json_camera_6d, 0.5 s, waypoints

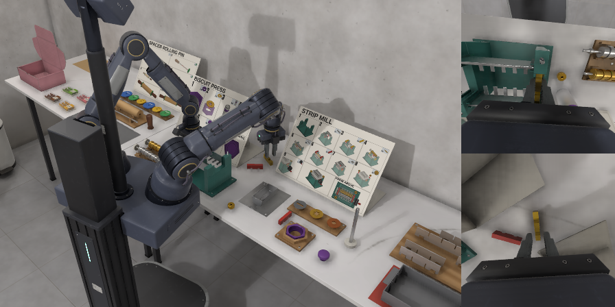R 174 1 1930, 0 82 57, 93 -22 31, 24. L -158 -4 1848, 0 82 57, -74 -38 55, 11. Base. Camera 1148, 0 -82 -57
{"right": {"position": [0.174, 0.001, 1.930], "rotation": [-0.380, -0.527, 0.761, 0.925, -0.219, 0.310], "gripper": 0.024}, "left": {"position": [-0.158, -0.004, 1.848], "rotation": [-0.674, 0.422, -0.606, -0.739, -0.385, 0.553], "gripper": 0.011}, "base": [0.000, 0.000, 0.000]}

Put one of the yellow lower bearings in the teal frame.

{"right": {"position": [0.174, 0.001, 1.930], "rotation": [-0.380, -0.526, 0.761, 0.925, -0.219, 0.310], "gripper": 0.024}, "left": {"position": [-0.158, -0.004, 1.848], "rotation": [-0.673, 0.421, -0.608, -0.739, -0.384, 0.553], "gripper": 0.026}, "base": [0.000, 0.000, 0.000]}
